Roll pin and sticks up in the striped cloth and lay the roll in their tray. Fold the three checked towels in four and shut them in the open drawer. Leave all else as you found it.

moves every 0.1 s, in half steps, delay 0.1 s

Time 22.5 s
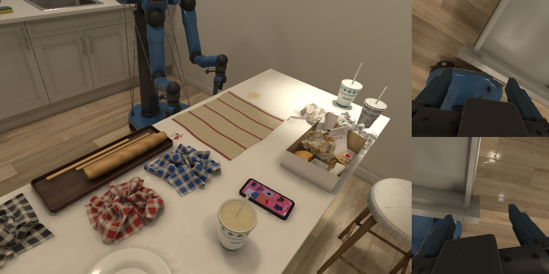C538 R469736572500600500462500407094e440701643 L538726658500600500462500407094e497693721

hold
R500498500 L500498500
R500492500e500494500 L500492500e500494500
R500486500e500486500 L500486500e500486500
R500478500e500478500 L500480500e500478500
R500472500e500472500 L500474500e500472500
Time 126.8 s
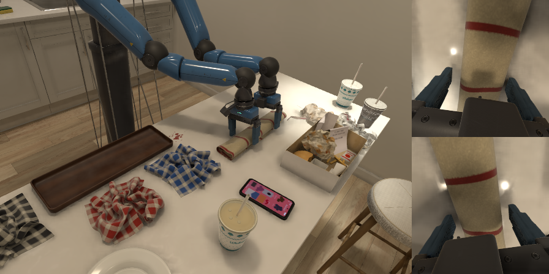C538 R548656445515598485572479433094e462593475 L573656473515598485429521567094e506609535

R500506500 L500506502
R500504500 L500504500
hold
L500502500
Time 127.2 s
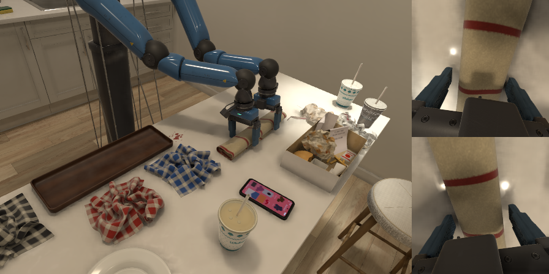C538 R548657445515598485572479433094e462593475 L573657473515598486429521567094e506609535

hold
hold
R500500500500500500494 L500502500500500500494
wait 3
R500500500500500500497 L500500500500500500496
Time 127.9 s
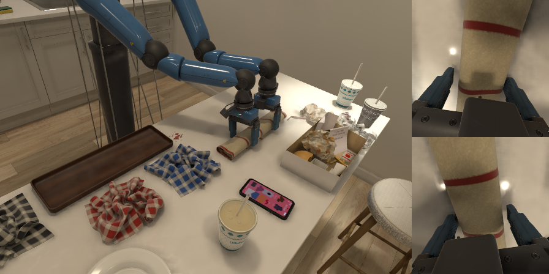C538 R548657445515598485572479433088e462593475 L573657473515598486429521567088e506609535

hold
R500500500500500500494 L500500500500500498494
hold
hold
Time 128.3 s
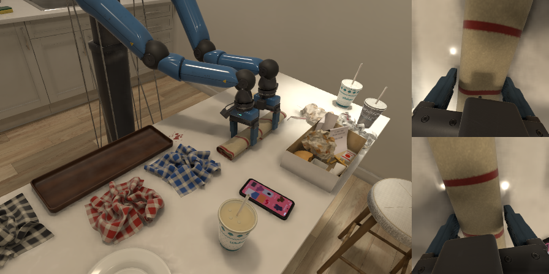C538 R548657445515598485572479433079e462593475 L573657473516598486429521567079e506609535

hold
R498500500500500500494 L500498500500500500494
hold
R500500500500500500497
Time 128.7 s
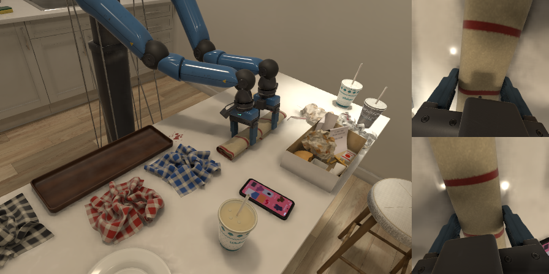C538 R548657445515598485572479433073e462593475 L573657473516598486429521567073e506609535

hold
hold
hold
R500498500500500500495 L498500500500500500494
hold
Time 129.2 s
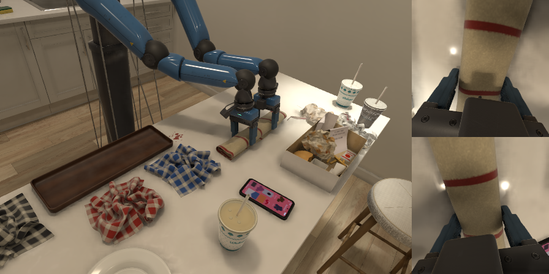C538 R548657445515598485572479433066e462593475 L573657473516598486429521567073e506609535

hold
L500500500500500500505
R498500500500500500494 L500500500500500500504
hold
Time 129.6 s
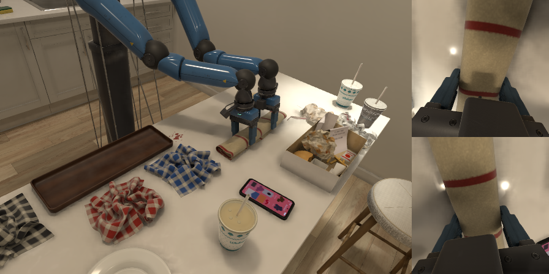C538 R548657445515598486572479433065e462593475 L573657473515598486429521567067e506609535

hold
hold
R500500500500500500495 L500500502500500500504
hold
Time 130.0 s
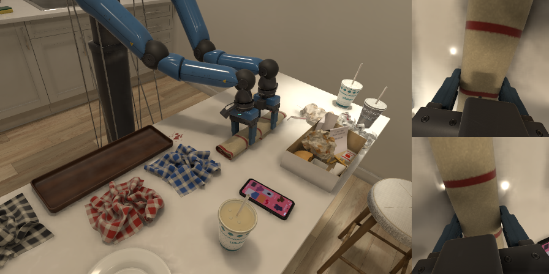C538 R548657445515598486572479433065e462593475 L573657473515598486429521567065e506609535

R500500500500500500494 L500500500500500500504
hold
hold
hold
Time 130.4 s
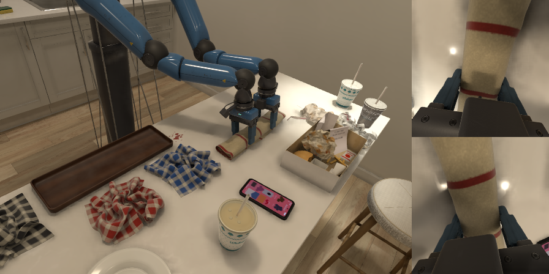C538 R548657446515598486571479433062e462593475 L573657473515598486429521567062e506609535

hold
hold
hold
hold
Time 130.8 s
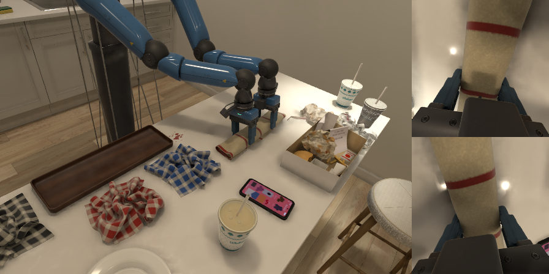C538 R548657445515598486571479433062e462593475 L573657473515598486429521567062e506609535

hold
hold
hold
hold
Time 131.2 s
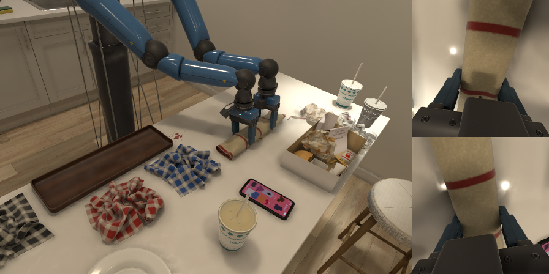C538 R548657445515598486571479433062e462593475 L573657473515598486429521567062e506609535

hold
hold
hold
hold
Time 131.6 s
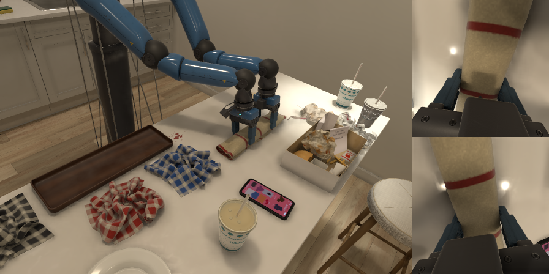C538 R548657445515598486571479433062e462593475 L573657473515598486428521567062e506609535

hold
hold
hold
hold
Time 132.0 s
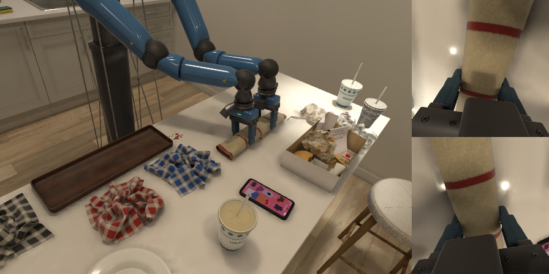C538 R548657445515598486571479433062e462593475 L573657473515598486428521567062e506609535

hold
hold
hold
hold
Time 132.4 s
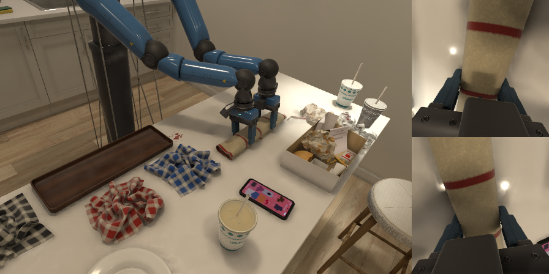C538 R548657445515598485571479433062e462593475 L573657473515598486428521567062e506609535

R496498504 L496498504
R492492506498500498500 L494492508498500498500
R487488513496500496500 L487488513496500496500
R479484519494500496500 L481484519496502494500
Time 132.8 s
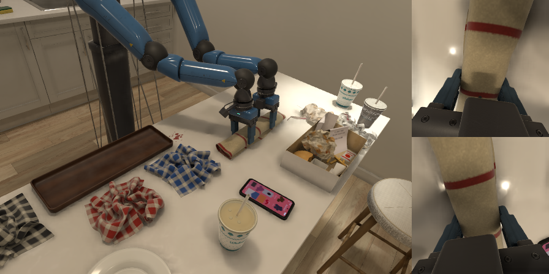C538 R547656447516598485571478433063e459597476 L572656474516598485428522566062e504611537

R471484524494500496500 L473484525496502494500
R469486528496500494500 L471484528496500494500
R466490530496500494500 L468488530496500494500
R462490530494500496500 L464490532496500494500
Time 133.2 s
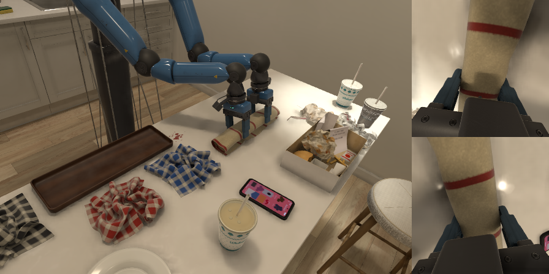C538 R541653452520596482570473434062e450606481 L566654479520596482429527566062e497617544

R460490530494500494500 L462490532496500494500
R458492532494500494500 L460490534496500494500
R460490532494500496500 L460490532494500494500
R462486530494500494494 L461488528494500494494
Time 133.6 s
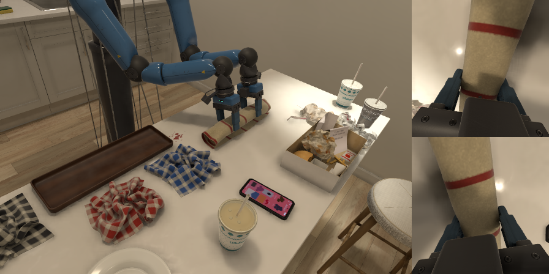C538 R532652459524595478569467435057e440614486 L558652487524595478431532564057e487622553

R461484526496500494500 L461484524496500494500
R463482522496500496500 L463482522496500494500
R465480516496500496500 L465478518496500496500
R478486509498500496494 L476484509498500498494
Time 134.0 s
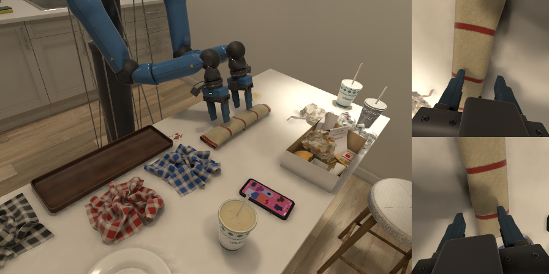C538 R524648464527593474568462437051e431619489 L549648492528592474432538563051e480625559

hold
R500500500500500502494 L500502500500500500494
hold
R502500500500500500494 L502500500500500500494
